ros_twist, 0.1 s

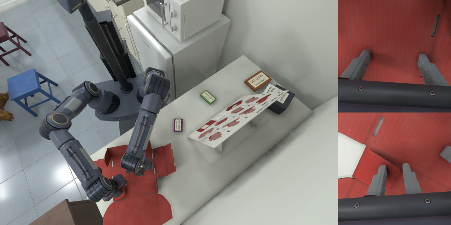R 598 -68 32, -4 6 -100, -55 83 7, 26. L 535 46 15, 0 0 -100, 4 100 0, 80. Base. Camera 670 210 920, -41 3 -91, 21 97 -6

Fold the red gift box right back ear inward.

right_twist: {linear: {x: -0.012, y: -0.008, z: -0.024}, angular: {x: 0.01, y: -0.02, z: 0.72}}
right_gripper: {position: 0.026}
left_twist: {linear: {x: 0.000, y: 0.000, z: 0.000}, angular: {x: 0.00, y: 0.00, z: 0.00}}
left_gripper: {position: 0.080}
cmd_vel: {linear: {x: 0.000, y: 0.000}, angular: {z: 0.00}}
